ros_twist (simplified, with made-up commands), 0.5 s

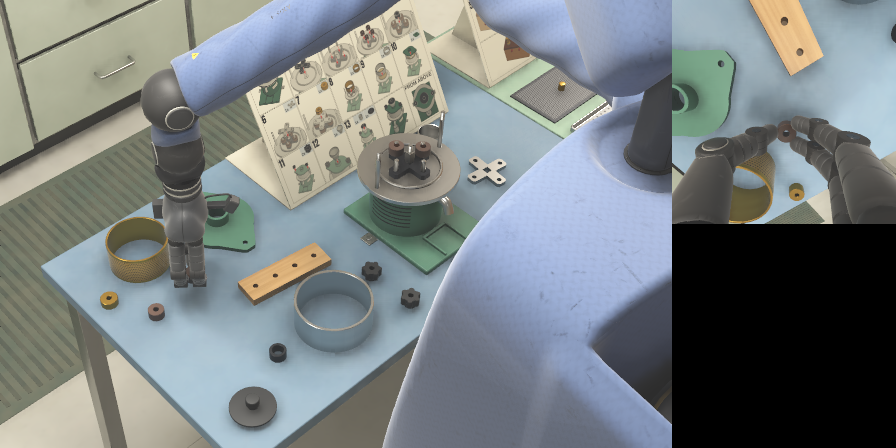R 784 79 50, 1 0 -100, -84 54 0, 15, tips 0 -19 176, 15 18 178, -15 19 178. Base. Camera -312 582 1360, 57 -41 -71, -58 -82 1

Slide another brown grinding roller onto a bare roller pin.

twist: {linear: {x: -0.034, y: -0.187, z: 0.151}, angular: {x: 0.00, y: 0.00, z: 0.30}}
gripper: {position: 0.001}
thumb: {thumb_x: 0.000, thumb_y: 0.000, thumb_z: 0.000}
index: {index_x: 0.000, index_y: 0.000, index_z: 0.000}
middle: {middle_x: 0.000, middle_y: 0.000, middle_z: 0.000}
cmd_vel: {linear: {x: 0.000, y: 0.000}, angular: {z: 0.000}}
